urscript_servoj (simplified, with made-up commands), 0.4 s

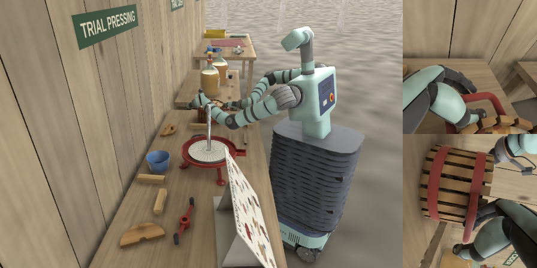R joints 93 17 -92 95 51 -126 100, 564 31 93, 60 -58 -55, 79 56 26, 31, tips 13 18 104, 20 61 105, 7 62 105. L joints 60 24 -6 62 51 -61 87, 770 179 90, 35 -75 -56, -79 -56 26, 28, tips 13 -20 104, 20 -61 105, 5 -60 105. Torso joints 146. Base. Camera -397 1416 816, 58 -65 -48, -75 -66 -2
right: servoj([1.6169, 0.2916, -1.5994, 1.6508, 0.8988, -2.2064, 1.7525])
right: rq_move(156)
right: set_thumb([0.013, 0.018, 0.104])
right: set_index([0.020, 0.061, 0.105])
right: set_middle([0.007, 0.062, 0.105])
left: servoj([1.0540, 0.4150, -0.1027, 1.0781, 0.8890, -1.0708, 1.5265])
left: rq_move(166)
left: set_thumb([0.013, -0.020, 0.104])
left: set_index([0.020, -0.061, 0.105])
left: set_middle([0.005, -0.060, 0.105])
set_torso([0.146])
set_base([0.000, 0.000, 0.0000])

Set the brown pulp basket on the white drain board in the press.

right: servoj([1.6209, 0.2852, -1.5961, 1.6373, 0.9113, -2.2009, 1.7375])
right: rq_move(186)
right: set_thumb([0.013, 0.023, 0.104])
right: set_index([0.020, 0.056, 0.105])
right: set_middle([0.006, 0.059, 0.105])
left: servoj([1.0523, 0.4148, -0.1029, 1.0827, 0.8874, -1.0718, 1.5289])
left: rq_move(193)
left: set_thumb([0.013, -0.024, 0.104])
left: set_index([0.020, -0.057, 0.105])
left: set_middle([0.005, -0.056, 0.105])
set_base([0.000, 0.000, -0.0004])
